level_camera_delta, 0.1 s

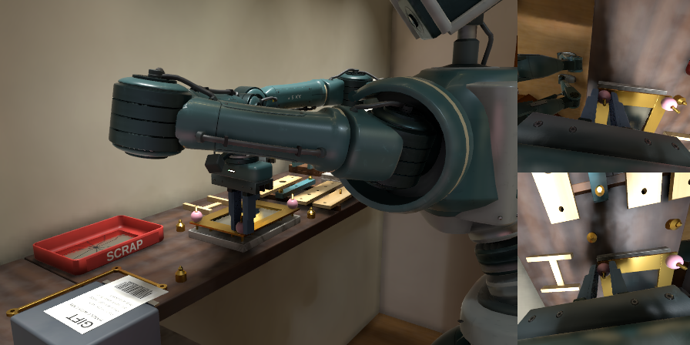R -25 292 1039, 0 100 0, 86 0 -52, 21. L -35 293 830, -1 100 0, -74 -1 67, 20. Base. Camera 1191, 0 23 97, 100 2 0

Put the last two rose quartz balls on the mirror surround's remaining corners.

R500501500500500500513 L500501500500500499514 B500500500
